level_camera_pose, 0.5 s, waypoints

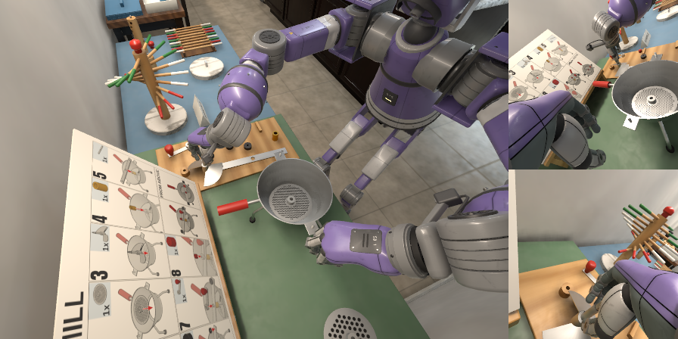R -153 565 423, -6 100 0, -78 -5 63, 23, tips 15 28 124, 24 66 125, 6 66 125, -10 40 66. L 147 440 115, 0 100 0, 95 0 -32, 26, tips 15 -27 125, 23 -67 126, 6 -67 125, -10 -40 66. Base. Camera 1448, 0 83 56, 100 0 0
R462641356494600500422495563023t500500500i500500500m500500500r500500500 L537610279500600500595500468026t500500500i500500500m500500500r500500500 B500500500

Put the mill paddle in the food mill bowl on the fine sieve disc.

R462641356494600500422495563005t500509500i500490500m500490500 Lr500500499
